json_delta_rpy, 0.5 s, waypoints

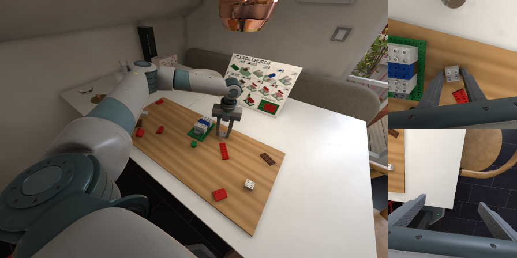R 420 -311 331, 0 0 -100, 0 -100 0, 128. L 633 269 28, 0 0 -100, 39 -92 0, 44. Base. Head 38 43. Camera 120 51 572, 57 45 -69, 62 -78 0

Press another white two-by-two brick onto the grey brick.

{"right": {"position": {"x": 0.0, "y": -0.1, "z": 0.0}, "rotation": {"roll": -0.1, "pitch": 0.0, "yaw": 0.0}}, "left": {"position": {"x": 0.1, "y": -0.8, "z": -1.2}, "grip": 0.00}}
